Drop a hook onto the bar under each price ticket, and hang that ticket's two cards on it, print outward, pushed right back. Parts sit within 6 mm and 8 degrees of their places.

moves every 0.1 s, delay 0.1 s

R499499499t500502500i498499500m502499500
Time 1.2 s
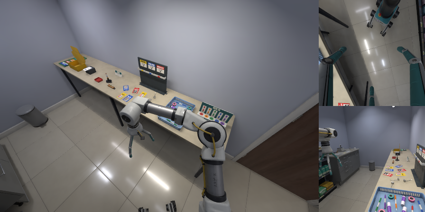C546 R463674336500600500401500484175t500404700i583548700m417548700e548601308

Rt500506500i493496501m507496501
Rt500524505i477487506m523487506
Rt500528506i476486506m524486506
Rt500528504i475486504m525486504
Rt500528502i476486502m524486502
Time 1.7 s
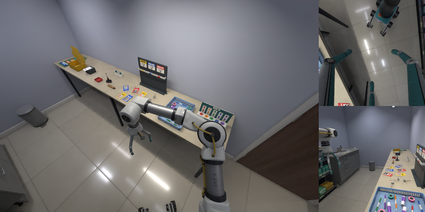C546 R463674336500600500401500484124t500431705i559534705m441534705e548601308

Rt500528500i480489500m520489500
Rt500528498i485491498m515491498
Rt500528496i490494497m510494497
Rt500526495i492495497m508495497
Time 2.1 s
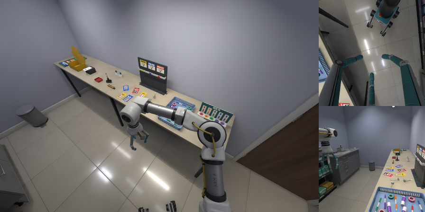C546 R463674336500600500401500484061t500469704i535520705m465520705e548601308

Rt500520496i492495497m508495497
Ri492496496m508496496
hold
hold
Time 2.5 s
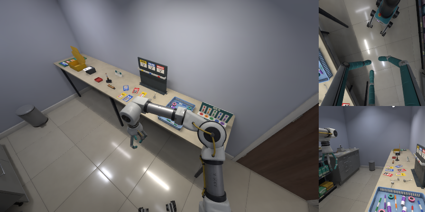C546 R463674336500600500401500484031t500493700i525514701m475514701e548601308

hold
hold
R499498498
R498498497
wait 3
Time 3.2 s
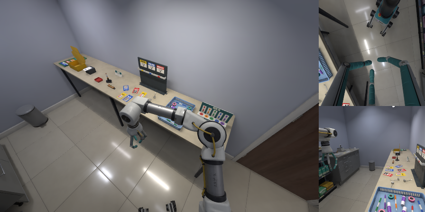C546 R463674336500600500401500484026t500493700i523514699m477514699e548601308

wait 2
R500494498e501499501
R500487498501500500500e501495501
R500478497e501489500
R499470497e500484499
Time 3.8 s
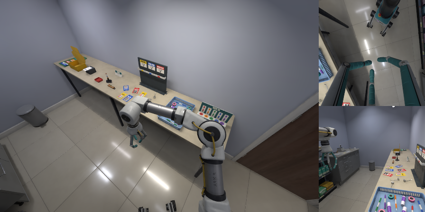C546 R462673337500600500401500484026t500493700i523514699m477514699e548601310

R499464497e499480498
R499465499e498478498
R499466499e498477498
R499468499e498477498
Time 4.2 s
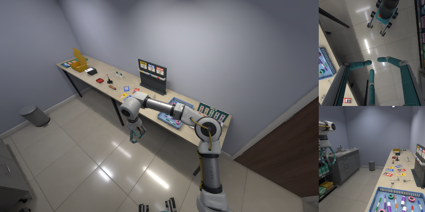C546 R461672345500600501401500484026t500493700i523514699m477514699e546603317

R499470499e498478498
R499472499e499479499
R499472499e499479499
R499474499e499479500
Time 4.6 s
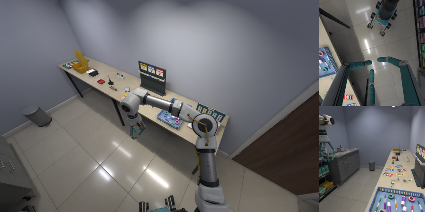C546 R460672351500600500401500484026t500493700i523514699m477514699e545605321

R499472499e499478500
R499472499e499478501
R499472500e499478501
R499472500e499479502
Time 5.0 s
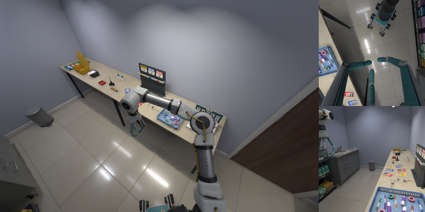C546 R460672355500600500401500484026t500493700i523514699m477514699e544607325

R499475499e499480503
R498479499e500483504
Re500491505
hold
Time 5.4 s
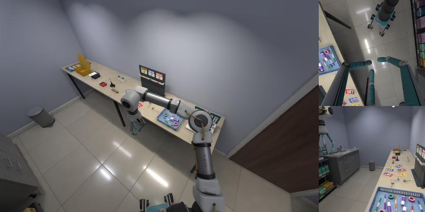C546 R459674358500600501401500484026t500493700i523514699m477514699e543609329

R499497499499500500500
hold
hold
hold
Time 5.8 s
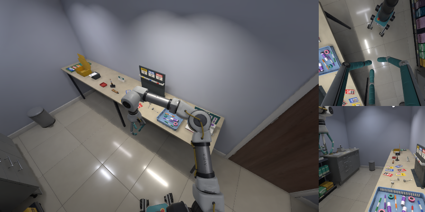C546 R459674358500600500401500484026t500493700i523514699m477514699e543610330

R499499498
hold
B501501499
B504504498
B507508496
B510512493
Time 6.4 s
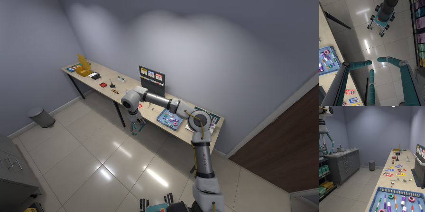C546 R458674358499600500401499484026t500493700i523514699m477514699e541610330

B513516491
B517519489
B520522488
B523526486
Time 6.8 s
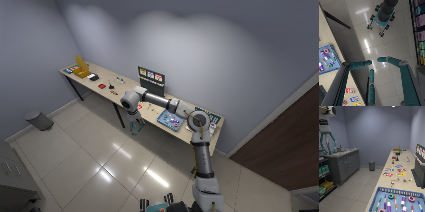C546 R458674358500600500401500484026t500493700i523514699m477514699e540610331

B526529484
B529532482
B532534480
B535537478
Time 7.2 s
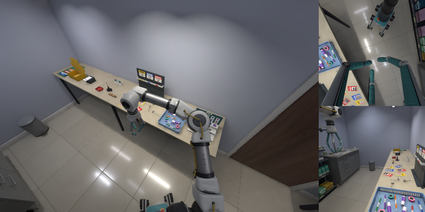C546 R458674358500600500401500484026t500493700i523514699m477514699e540610331

B537540477
B539543476
B542546474
B544548473
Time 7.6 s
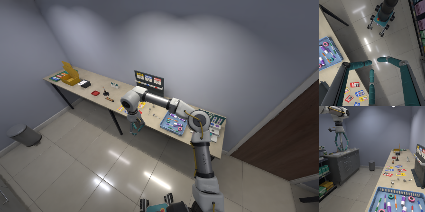C546 R458674358500600500401499484026t500493700i523514699m477514699e539610331

B546549472
B547551471
B549552469
B550554469
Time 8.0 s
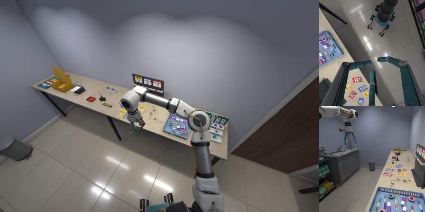C546 R458674358500600500401500484026t500493700i523514699m477514699e540610331

B552555468
B553557468
B553557467
B554557467
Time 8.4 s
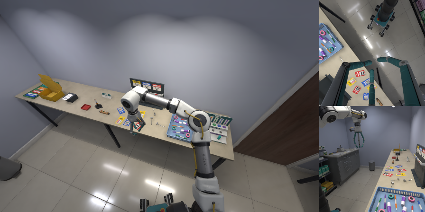C546 R458674358500600500401499484026t500493700i523514699m477514699e540610331

B554557467
B554558467
B554558467
B554558467
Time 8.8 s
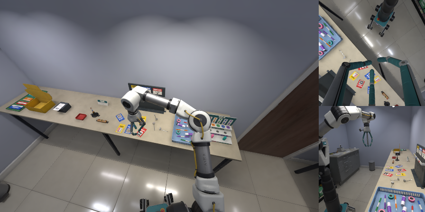C546 R459674358500600500401499484026t500493700i523514699m477514699e541610331

B553557467
B552556468
B551554468
B550553469
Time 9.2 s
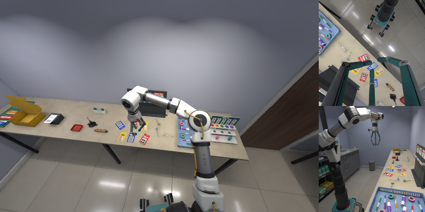C546 R459674358500600500401500484026t500493700i523514699m477514699e542610331

B549552470
B547551471
B545549472
B543547474
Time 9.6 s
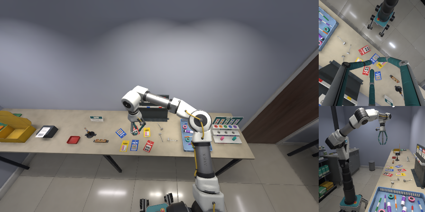C546 R459674358500600500401500484026t500493700i523514699m477514699e542610331

B541544475
B539542476
B536539477
B534537479
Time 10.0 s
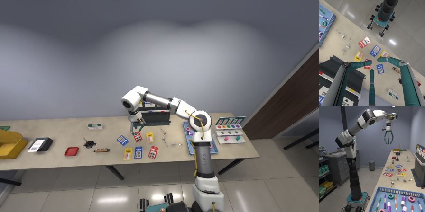C546 R460674358500600500401500484026t500493700i523514699m477514699e543610331

B531534481
B528531482
B525528484
B522524486
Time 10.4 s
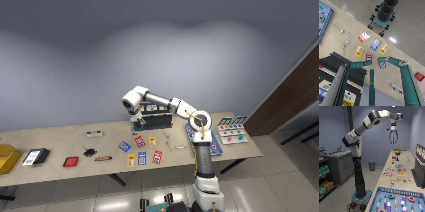C546 R460674358500600500401500484026t500493700i523514699m477514699e544610330

B519521488
B516518490
B513514492
B509510494
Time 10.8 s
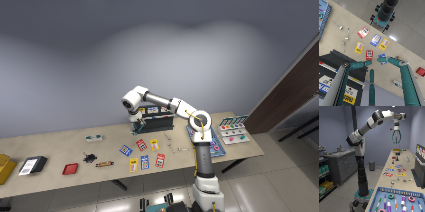C546 R460674358500600500401500484026t500493700i523514699m477514699e544610330

B506507496
hold
hold
hold
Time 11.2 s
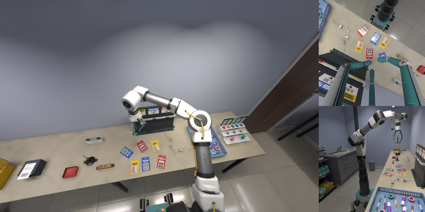C546 R460674358500600500401500484026t500493700i523514699m477514699e545610330

hold
hold
hold
hold
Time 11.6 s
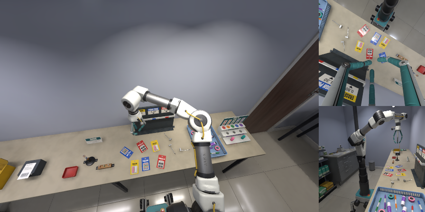C546 R459674358500600500401499484026t500493700i523514699m477514699e544610330

hold
hold
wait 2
R497500497499499501500
R495502494498498503500
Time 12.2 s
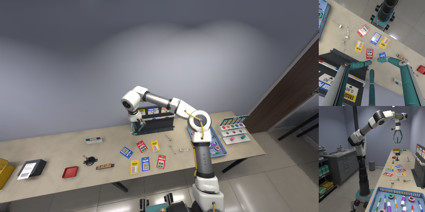C546 R459674358500600500401500484026t500493700i523514699m477514699e543610330

R491504490496496505500e505505503
R486507486493494509500e507505503
R481508481491492512500e509507504
R476509477489490516500e513511506
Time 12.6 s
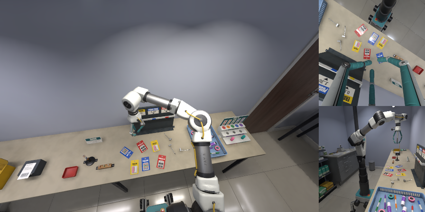C546 R456676355494600495402493480026t500493700i523514699m477514699e545612330

R472507473487489520500e516514507
R469505470485489524500e519517508
R466501469483491528500e521519508
R462496469483493531500e523520508
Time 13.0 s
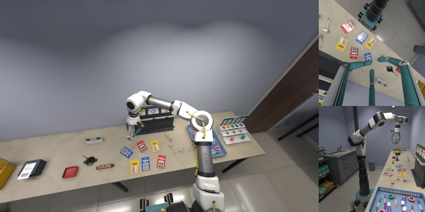C546 R447678346475595480409470472026t500493700i523514699m477514699e550616332

R460489472483496535500e526522508
R458483478483499537500e528523507
R458476486485504539500e530524506
R461472496487509539500e530525505
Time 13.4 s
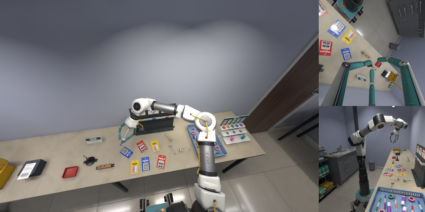C546 R432674337446575462427436476026t500494700i523514699m477514699e557621334

R464469505490515537500e531523503
R469469512493519533500e530522502
R474471517497522528500e529518500
R480474519500525523500e527514498
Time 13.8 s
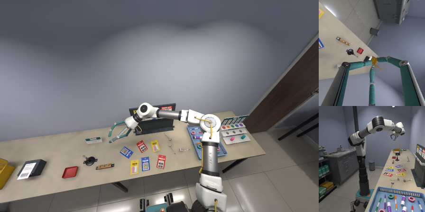C546 R421664337421548463451413491026t500494700i523514699m477514699e564625335

R486477520502526518500e526511497
R495482523502528513500e526511496
R504488528502530509500e526510495
R514497535500533504500
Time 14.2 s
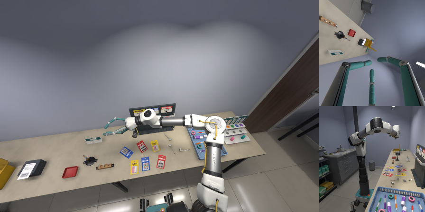C546 R415655347405528490472404501026t500494700i523514699m477514699e573629334

R526509543496535499500e527513494
R538524550492537494500e528516494
R551538554488537489500e529517493
R563552552485537485500e528520493
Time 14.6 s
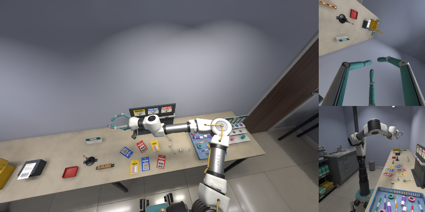C546 R422657363407528523475404515026t500494700i523514699m477514699e580633332

R573564545482535480500e529520492
R580574532480532477500e528520491
R585580519478529474500e528518490
R587581503477525473500e524519490
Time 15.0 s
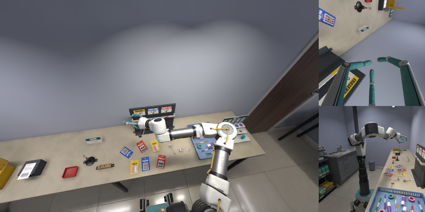C546 R445678378427551546468416543026t500494700i523514699m477514699e589640330

R586577489477521472500e523518490
R583570478477516472500e523515489
R578563469478513473500e519513490
R572553464479509474500e516511491
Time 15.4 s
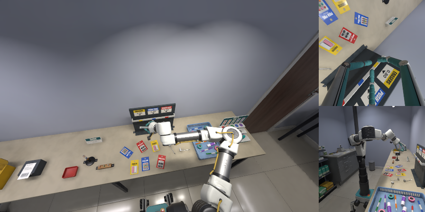C546 R474704376455578543459439568026t500494700i523514699m477514699e596645327

R564544462481507476500e515510492
R556535462483504479500e514509492
R548528465485503482500e511508493
R539521469488501485500e509506494
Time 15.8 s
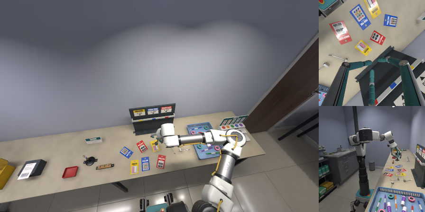C546 R495719364479593529453465581026t500494700i523514699m477514699e600648324

R530514476490501489500e507506495
R520508483493500492500
R511504489
hold
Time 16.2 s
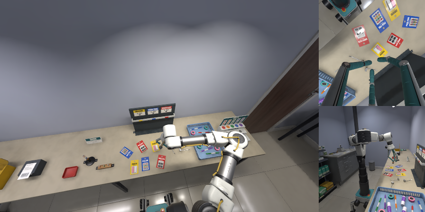C546 R505724357490598519451479584026t500494700i523514699m477514699e601650323

hold
hold
hold
R500500500
R503506503
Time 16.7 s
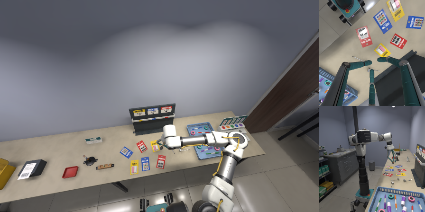C546 R506725356491598518450480584026t500494700i523514699m477514699e601650323

R507515507
R514529514
R520541520
R526553527500501501500
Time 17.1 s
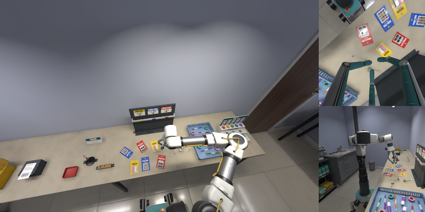C546 R510732360491598518450481585026t500494700i523514699m477514699e604654322

R530560530e515528488
R530559530501501501500e514526488
R528554527e511522490
R521542520
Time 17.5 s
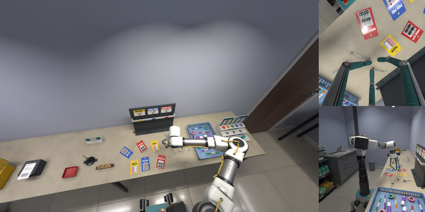C546 R517747368491598517451480585026t500494700i523514699m477514699e606660320

R514532514
R507519507
R503510503
hold
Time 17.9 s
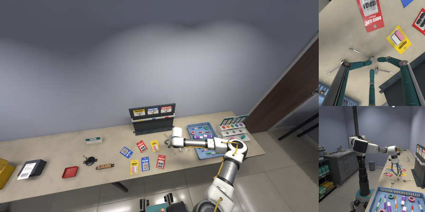C546 R522757372490598518451480585026t500494700i523514699m477514699e608664318

hold
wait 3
R500505499500500501500
R501512499500501501500
R502519499
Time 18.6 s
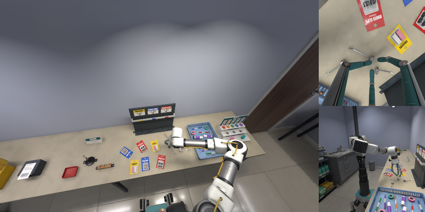C546 R522759373490598518451479585026t500494700i523514699m477514699e608666318

R502523498500502500500
R501522498
R500520498
R500515499
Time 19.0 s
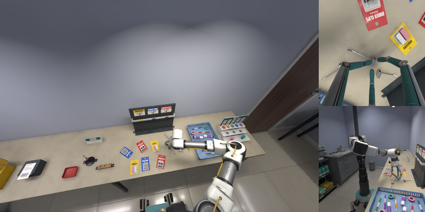C546 R523766372490598518453480586026t500494700i523514699m477514699e608669318

R500510499
hold
R499502499
hold
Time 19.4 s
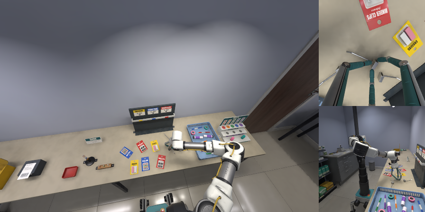C546 R523769372490598518453479586026t500494700i523514699m477514699e607670318

hold
hold
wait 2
Rt500505498i489493499m511493499
hold
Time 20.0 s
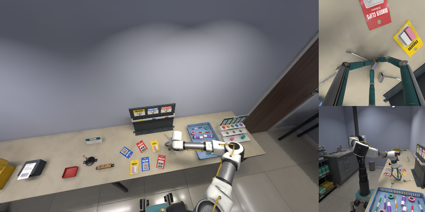C546 R523769373490598518453479586022t500495699i520512699m480512699e607671318

Ri489493499m511493499
Ri487494497m513494497
Rt500502499i487495497m513495497
Rt500504498i487496497m513496497
Rt500505498
Rt500506498
Rt500507497
hold
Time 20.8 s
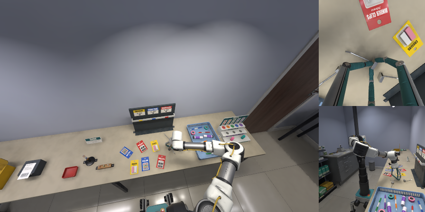C546 R523769373490598518453479586013t500498698i517508700m483508700e607670318

hold
R497491501
R494482504500501500500e500489502
R487467510500503500500
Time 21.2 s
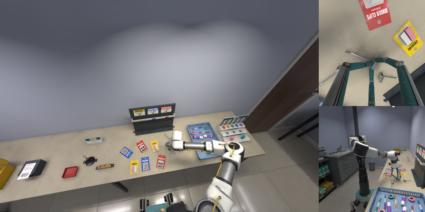C546 R523769373490598518453479586013t500499697i517508701m483508701e607670318

R480456516500504500500
R472446523500506500500
R466440528500507500500
R462436531500509500500e467472525
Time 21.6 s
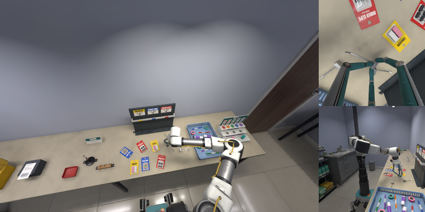C546 R518758377490598519456479587013t500499697i517509701m483509701e604665321

R460434532500509499500
R460433532500510499500
R460432532500510499500
R460433532500510500500
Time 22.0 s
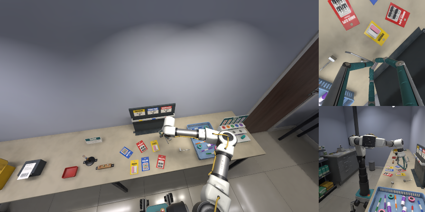C546 R506736388493598519466480592013t500499697i517509701m483509701e589654331

R460434533501510500500e452468519
R459436535501510500500
R459438537501510500500
R461448538501509500500
